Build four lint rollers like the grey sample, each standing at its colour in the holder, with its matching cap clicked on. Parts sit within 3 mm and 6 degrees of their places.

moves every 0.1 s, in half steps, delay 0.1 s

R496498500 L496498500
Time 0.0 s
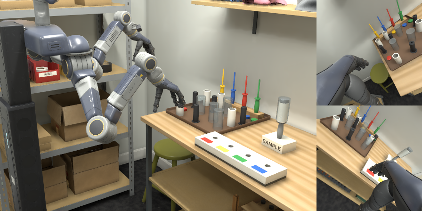C520 R505628602499600500581500559096t515488623i521606624m504606625r487607622l472604602e444634556 L478601711500600500420500440096t515512623i521394624m504394625r487393622l472396602e418603658

hold
Li501500500r500511501l500502501
Li502500500m501500500r500542494l502524507
Lm502500500r502564467l506554496
Li502500500r503552448l507562468
Lr502524453l504539454
Ll502512463
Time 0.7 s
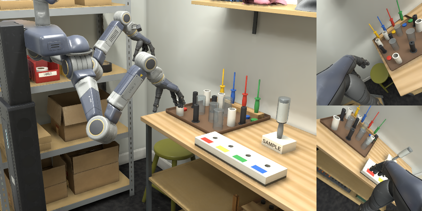C520 R505628602499600500581500559096t515488623i521606624m504606625r487607622l472604602e444634556 L478601711500600500420500440096t515512623i523394624m506394625r489457592l477449598e418603658

Lr500500493l500499483
Lr500500498
Lr500500498 B502499497
Ll501500499 B507497489
B515493478
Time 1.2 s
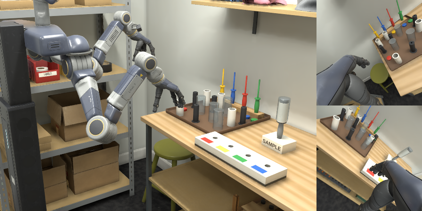C520 R505628601499600500581500559096t515488623i521606624m504606625r487607622l472604602e444634556 L479601711500600500419500441096t515512623i524395624m506394625r490460567l478461560e419603658

B522489467
B529485457
B534482449
B539480441
B543478434
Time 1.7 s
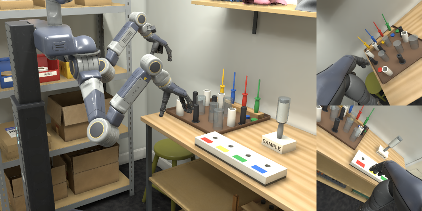C520 R514628585499600500588501547096t515488623i521606624m504606625r487607622l472604602e447634548 L503601697500600500412500452096t515512623i524395624m506394625r490460566l479461560e436603653

L496498500 B546475429
B549473425
B550473423
B550473423
B549473424
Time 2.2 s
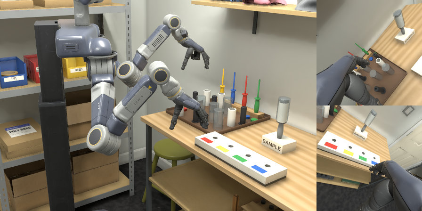C520 R524628549499600500598501521096t515488623i521606624m504606625r487607622l472604602e449634532 L544601660500600500402500478096t515512623i524395624m506394625r490460566l479461560e467603636

B548474426
B545476431
B541478437
B537481444
B531484452
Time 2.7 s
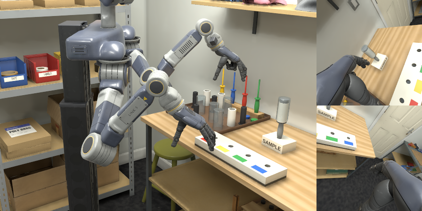C520 R523628511499600501600501494096t515488623i521606624m504606625r487607622l472604602e447634515 L573601613500600500400500506096t515512623i524395624m506394625r490460566l479461560e493603611

B525487461
B519491472
B512495483
B504498493
hold
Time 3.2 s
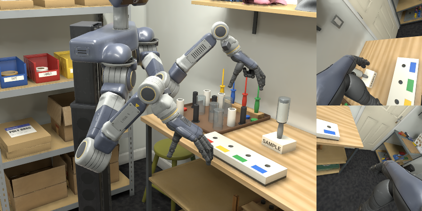C520 R519628493500600501598501480096t515488623i521606624m504606625r487607622l472604602e444634508 L582601587500600501402500519096t515512623i524395624m506394625r490460566l479461560e502603596

hold
hold
hold
hold
hold
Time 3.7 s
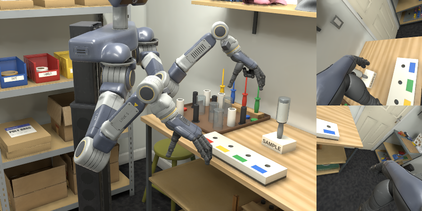C520 R519628494500600501598501480096t515488623i521606624m504606625r487607622l472604602e444634508 L582601587500600500402500519096t515512623i524395624m506394625r490460566l479461560e502603596

hold
hold
R498498502
hold
L500498504
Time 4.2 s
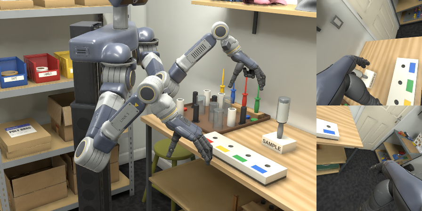C520 R519628494500600500598500480096t515488623i521606624m504606625r487607622l472604602e444634508 L582601587500600500402500519096t515512623i524395624m506394625r490460566l479461560e502603596

L505492508498498498500
L509484513496496494500e514502505
L515476519493496492500e521506509
L520470527493494490500e529504512
L524462530491494487500e535506516
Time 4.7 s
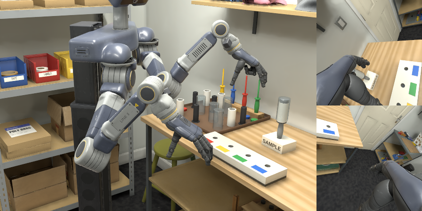C520 R519628494500600501598500480096t515488623i521606624m504606625r487607622l472604602e444634508 L584598589503600498402504517096t515512623i524395624m506394625r490460566l479461560e505603597

L527456536489492483500e541506519
L527448540489492481500e546506523
L527442544490492479500e552504528
L526436548490492477500e555508534
L522434551490494475500e559506542
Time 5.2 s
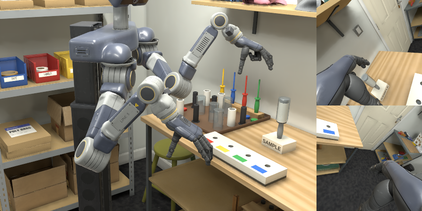C520 R519628494500600501598500480096t515488623i521606624m504606625r487607622l472604602e444634508 L593585599520597490403521509096t515512623i524395624m506394625r490460566l479461560e517605603

L518432553492496473500e562510550
L514432551494496470500e562508556
L505434548498498470500e561508562
L499438544502500470500e559508570
L493446541506502471500e558510578
